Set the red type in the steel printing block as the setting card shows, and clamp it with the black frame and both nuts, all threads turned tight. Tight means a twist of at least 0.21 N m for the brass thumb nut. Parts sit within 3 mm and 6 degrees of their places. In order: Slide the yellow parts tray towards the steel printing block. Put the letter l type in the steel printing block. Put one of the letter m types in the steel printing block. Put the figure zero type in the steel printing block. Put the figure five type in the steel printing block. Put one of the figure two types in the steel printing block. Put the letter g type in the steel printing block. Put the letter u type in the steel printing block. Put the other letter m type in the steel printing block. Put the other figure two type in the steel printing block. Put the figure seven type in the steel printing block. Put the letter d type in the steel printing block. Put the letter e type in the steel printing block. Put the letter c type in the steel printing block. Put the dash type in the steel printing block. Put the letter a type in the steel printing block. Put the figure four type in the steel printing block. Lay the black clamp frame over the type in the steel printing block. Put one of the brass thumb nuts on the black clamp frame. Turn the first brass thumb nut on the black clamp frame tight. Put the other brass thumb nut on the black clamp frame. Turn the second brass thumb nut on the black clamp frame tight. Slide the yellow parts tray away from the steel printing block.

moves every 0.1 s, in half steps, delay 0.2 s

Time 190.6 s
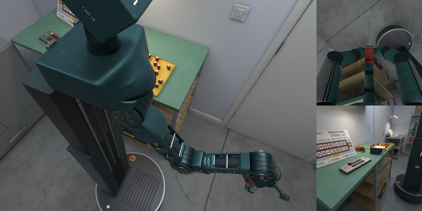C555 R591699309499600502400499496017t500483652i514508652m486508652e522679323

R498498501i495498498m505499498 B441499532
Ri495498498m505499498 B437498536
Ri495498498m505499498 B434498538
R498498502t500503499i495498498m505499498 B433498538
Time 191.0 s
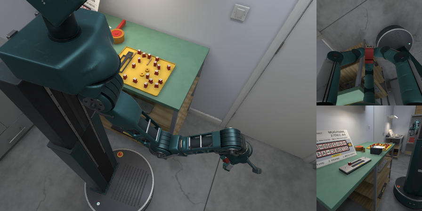C555 R569699331498600502401499486017t500483652i514508652m486508652e499679337

Ri495498498m505499498 B432498539
Ri495498498m505499498 B433497539
R500500498i495498498m505499498 B436498537
Ri495498498m505499498 B440498532
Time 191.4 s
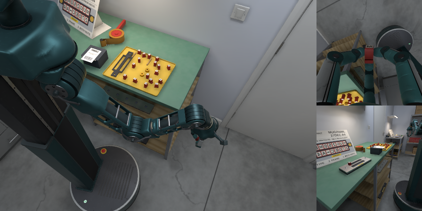C555 R542698355499600502403499474017t500483652i514508652m486508652e472679352

Rm505499498 B445498530
Rm505499498 B452498528
R504502498m505499498 B459499522
Rm505499498 B467499517
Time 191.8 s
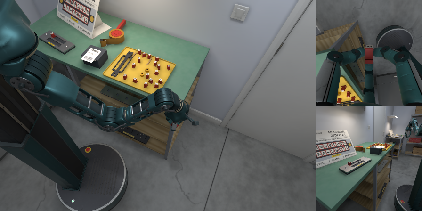C555 R516698371499600501406499465017t500483652i514508652m486508652e448679362

R504502496m505499498 B476499513
Rm505499498 B486499508
Rm505499498
Rm505499498
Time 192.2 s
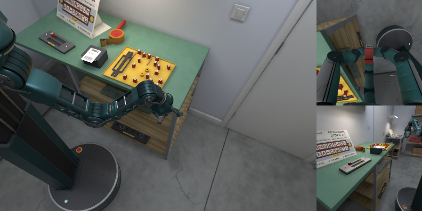C555 R505698376499600501408499461017t500483652i514508652m486508652e436679365

Rm505499498
Rm505499498
Rm505499498
Rm505499498
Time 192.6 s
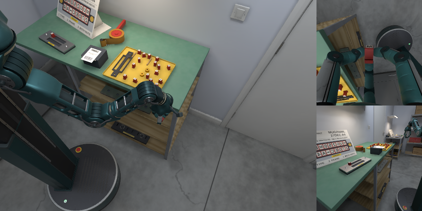C555 R506699376498600501408499461017t500483652i514508652m486508652e436679365

Rm505499498
Rm505499498
Rm505499498
Rm505499498
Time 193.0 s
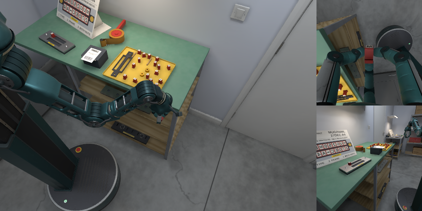C555 R505698376498600501408499461017t500483652i514508652m486508652e436679365

R498496500m505499498 B500500500
R498484500m505499498
R500474500m505499498
R502482500m505499498
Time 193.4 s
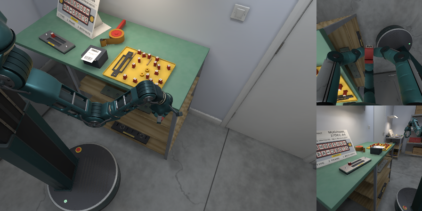C555 R505697376498600501408499461017t500483652i514508652m486508652e437678365

Rm505499498
R500500500m505499498
Rm505499498
Rm505499498 B499500501
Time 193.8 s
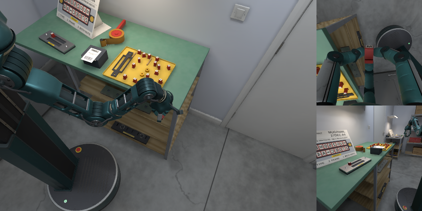C555 R505695376498600501408499461017t500483652i514508652m486508652e438677365

Rm505499498 B495500508
Rm505499498 B488500521
R496498502i496498499m505499498 B481499534
R494496504m505499498 B474499545
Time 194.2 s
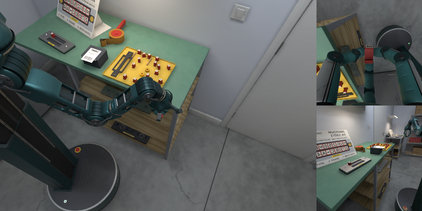C555 R502695383498600502410499457017t500483652i514508652m486508652e436677367

Rm505499497 B468499553
R496498501i495498498m505499498 B463498561
Rm505499498 B460498568
Rm505499499 B459498571
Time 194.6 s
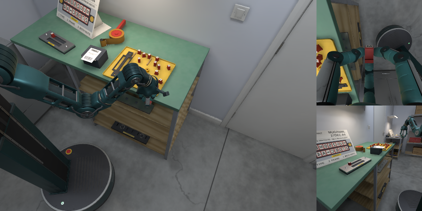C555 R484695403498600501418499443017t500483652i514508652m486508652e420677378

Rm505499498 B460498571
Rm505499498 B462498569
R500500500m505499498 B465498562
Rm504500498 B470498554
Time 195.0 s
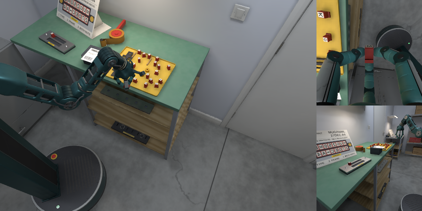C555 R450695427498600500434499425017t500483652i514508652m486508652e398677387

Rm504500498 B477499542
R505502499m504500498 B484499528
R508502498m505499498 B492500516
Rm505499499 B500500509
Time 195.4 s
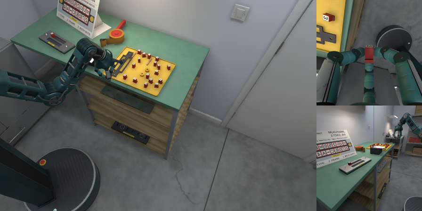C555 R433694435498600500442499419017t500483652i514508652m486508652e383678390

R506502499m504500499 B510500512
Rt500504498m504500498 B522500523
R502502504m504499498 B533501536
R504504508m504499498 B542502547
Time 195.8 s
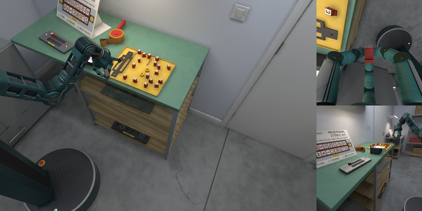C555 R435694442498600501446500416017t500483652i514508652m486508652e385678394

Rm504500499 B550502554
Rm504500499 B557503558
R499502504m504500499 B562504564
Rm505499498 B564504566
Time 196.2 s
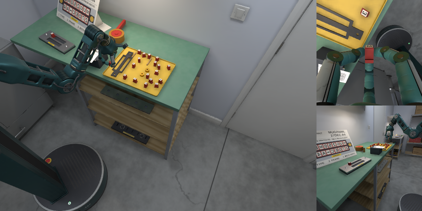C555 R437694468498600500458499409017t500483652i514508652m486508652e395678415

Rm505499498 B565504565
R498500501m505500498 B564505565
Rm504500498 B562504562
Rm504500498 B557504555
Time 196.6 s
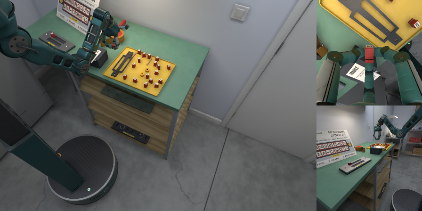C555 R434695506498600499477499403017t500483652i514508652m486508652e404678445

R499498498i495497497m504500498 B550503548
Rm504500499 B541503540
Ri496497498m504500499 B532502530
Rm504500499 B521501518
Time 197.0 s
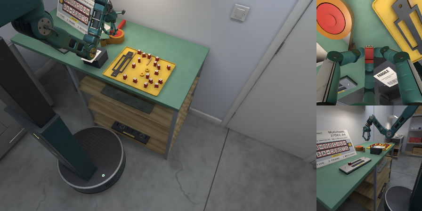C555 R427695534498600499492499400017t500483652i514508652m486508652e406677469

R499496494t500503499i497498499m504500499 B510501507
R501496493m504500499
Ri495497498m504500499
Rm504500499
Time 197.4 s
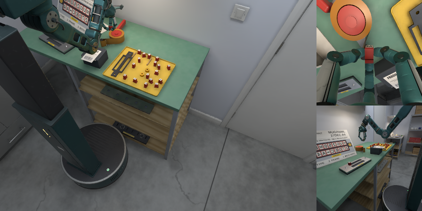C555 R425695541498600499496499400017t500483652i515508652m486508652e407677475

Rm504500499
Ri496497498m504500499
Rm504500499
Rm504500498
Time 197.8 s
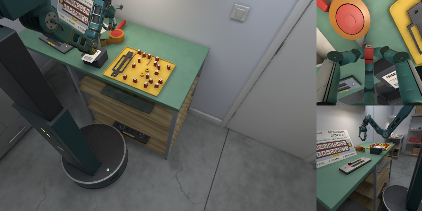C555 R425695541498600499496499400017t500483652i514508652m486508652e407677475

Rm504500498
Rm503500499
Rm503500499 B500500500
R491504504499484492500m503500499
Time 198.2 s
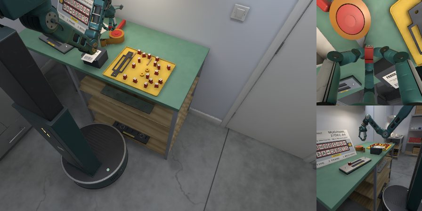C555 R425695540498600499496499400017t500483652i514508652m486508652e407677475

R477506508498464479500m504500499
R462510512496442469500m504500499
R452512514495426463500m504500499
R448514516495420458500i496497498m503500499
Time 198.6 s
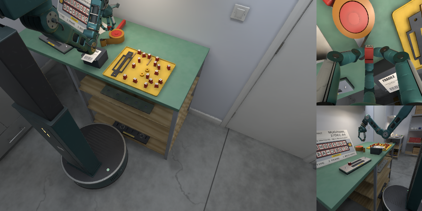C555 R421696542512599499521496402017t500483652i514508652m486508652e402678475

R448514516495418458500i496497498m504500499
R451514517495416458500t500504499i495497498m504499498
R451516517495416458500m504499498
R451516517494418459500m504499498
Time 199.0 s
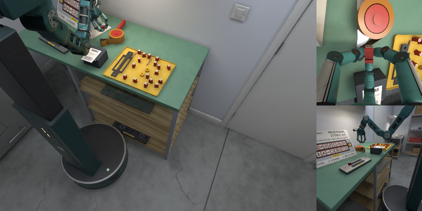C555 R410699546541591512571477433017t500483652i514508652m486508652e393681473

R451514517494418459500m504500498
R451516517494416461500m504500498
R451516517494416461500m504500498
R452516516494416459500m504500499
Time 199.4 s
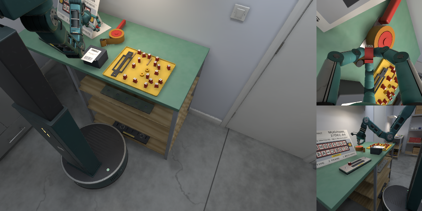C555 R399702550551577539585450486017t500483653i514508652m486508652e387683469

R452514516494416459500m504500499
R452514516494416459500m504500499
R451512517492416460500i496497497m504500499
R452512516489416459500i496497497m504500499
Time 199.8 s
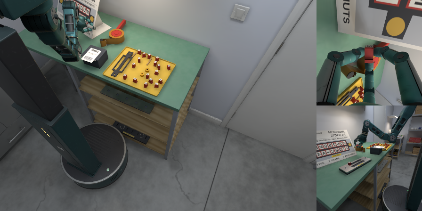C555 R388705555539564566557427537017t500483653i514508652m486508652e384685465

R454512515489416459500i496497498m504500499
R454512515487418460500i496497498m504500499
R453510513485418459500i496497498m504500498
R455508512483416460500i495496498m504500499
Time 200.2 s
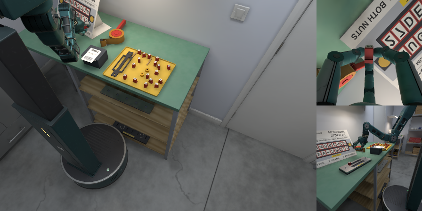C555 R376708559509563577491423564017t500483653i514508652m486508652e381685465

R456508510480418458500t500504498i495496498m504500499
R460506508476420460500i495496498m503500499
R463506505473420462500i496497498m504500498
R464506502470420461500i496497498m504500498
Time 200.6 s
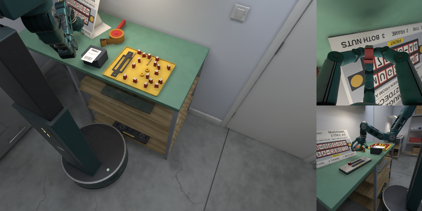C555 R367710560488574566439441554017t500483652i514508652m486508652e378681472

R468506501468420461500i496497498m504500499
R471506499466422462500i496497498m503500499
R474506496466422462500i496497498m504500499
R478508494466422462500i496497498m504500499
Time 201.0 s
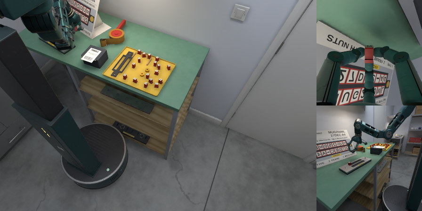C555 R359712559481593531403478508017t500483652i514508652m486508652e373673481

R484512494466424462500i496497498m504500499
R490516496472438471500i496497497m504500498
R494520496482458479500i496497497m504500498
R497516497491478489500i497497498m503500499
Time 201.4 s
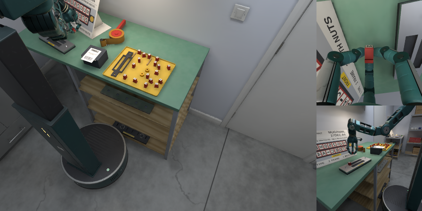C555 R357715558495600504407497465017t500483652i514508652m486508652e366665488

Ri497497498m503500499
Ri496497498m503500499
R502500499503500501500i496497498m503500499
Ri496497498m503500499
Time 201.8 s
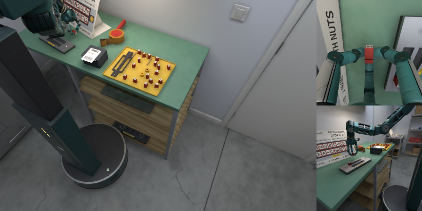C555 R356717557500600499410500455017t500483652i514508652m486508652e365664488

R500500500i496497499m503500499
Ri496497499m503500499
R498514501501498497500i496497498m503500499
R494532502503496497500i496497498m503500499
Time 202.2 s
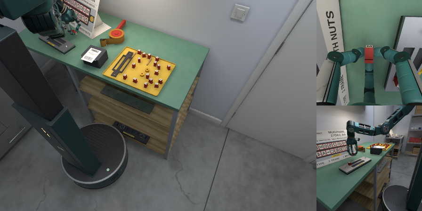C555 R356717557500600500411500455017t500483652i514508652m486508652e365664488

R494538502i496497498m503500499
R496534502i497497498m503500499
R498524501502500499500i497497498m503500499
R500518500i496497498m503500499
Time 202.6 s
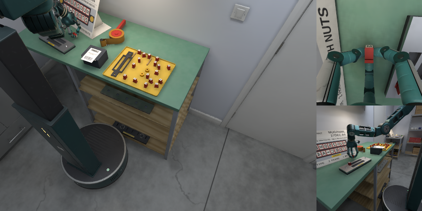C555 R356725558502600501411502454017t500483652i514508652m486508652e364664488

R502510499i496497498m503500499
Ri496497498m503500499
R500500500i496497498m503500499
Ri496497498m503500499
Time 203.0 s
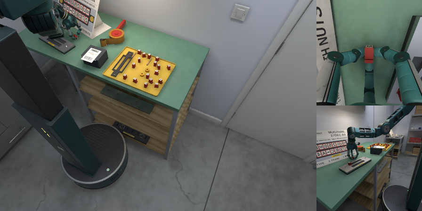C555 R356727558502600502411503454017t500483652i514508652m486508652e364664488

Rt500503499i497497498m503500499
Rt500501499i498499499m501500499
Rt500499500i501500500m499500500
hold
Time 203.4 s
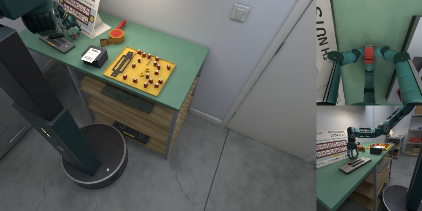C555 R356727558502600502411503454017t500483652i514508652m486508652e364664488

Rt500499500i502501500m498501500
Rt500498500i502501500m497501500
Rt500496500i503502500m496502500
Rt500495500i505503500m495503500
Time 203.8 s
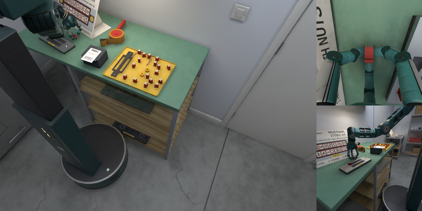C555 R356727558502600502411503454021t500481653i516509652m484509652e364664488

Rt500496500
hold
hold
Rm499501501
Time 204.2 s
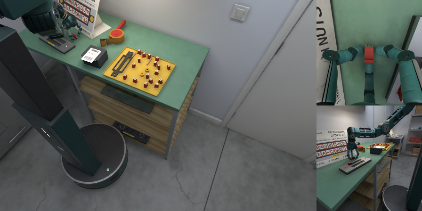C555 R356727558502600502411503454033t500476653i521512652m479512652e364664488

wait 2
R500488500t500501500i499500500m501499500
R500470500
R499450498
R501438497501498502500
R513448495507496517500
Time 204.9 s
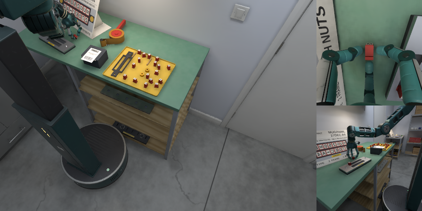C555 R356722558502600502411503454031t500476653i521512652m479512653e364665487

R526466489515494535500
R537486480525492548500
R544500477533492558500
R540510476538498564500
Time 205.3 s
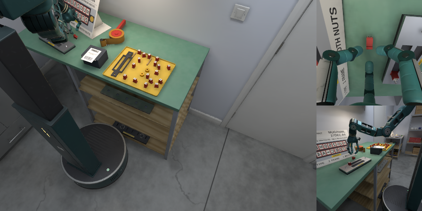C555 R358712557484598511414491450031t500477653i521512652m479512653e374675479

R528516479540506568500
R517522484532510556500
R507528491519510535500
R501524497507506517500
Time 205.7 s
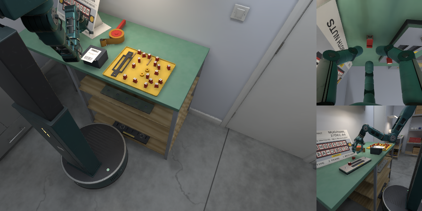C555 R365714552443574536423467445031t500477653i521512652m480512653e388689458

R500512500502502506500
hold
hold
R498502501
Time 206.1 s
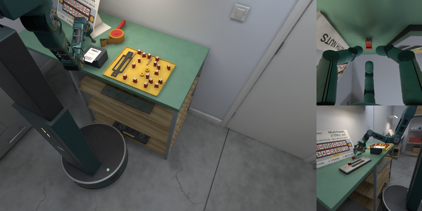C555 R365718552436564542426462445031t500477653i521512652m480512653e389690454

R489516509501498502500
R479528518502498504500
R477528516502498504500
R478522514
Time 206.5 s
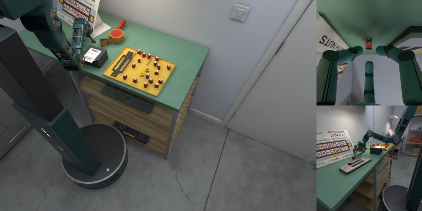C555 R363720553435563542427461444031t500477653i521512652m480512653e388690455

R482516510
R486514508
R492508506
hold
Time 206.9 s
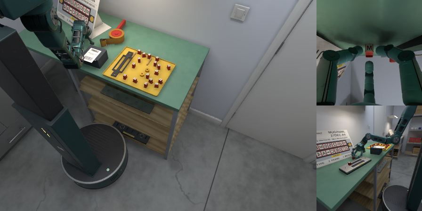C555 R359725556434562542427460444031t500477653i521512652m480512653e387689456

Rt500499500
hold
Rt500502500i498499500m503499500
Rt500508500i493496500m507496500
Rt500506500i495497500m505497500
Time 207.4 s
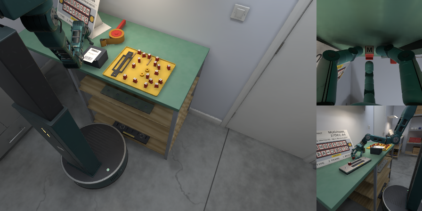C555 R358725556434562542427461444028t500478652i520511652m481511653e387689457

Rt500503499i495497498m505497498
Ri498499498
Rt500503499i496498499m506496498
R500498500t500504499m505497498
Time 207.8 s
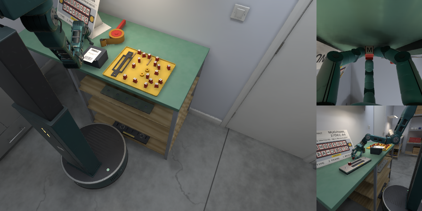C555 R358725556434562542427461444020t500482652i515509651m484509652e387689457

R500484500
R500468500501502502500
R501452502499510509500i497498498m501499500
R500444500493522520500i496497498m500500501
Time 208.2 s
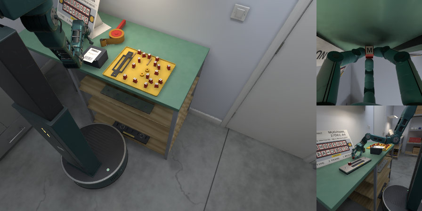C555 R358722556434562542427460444016t500483652i515509652m487507651e387689457

R500454504487540540500i497497498
R499470507482556560500
R499478509481564567500i497497499
R498478512479564568500i497497499
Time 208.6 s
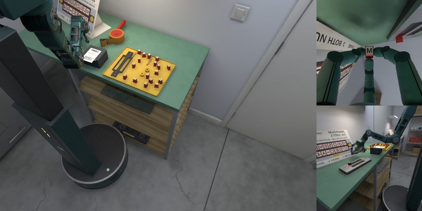C555 R358711558433543560433430476016t500483652i515509652m487507652e387689455

R496480510479564568500i497496499
R497484512479564568500i497496498
R497490512480564570500i497496498m499500500
R494492511480564570500i497496498
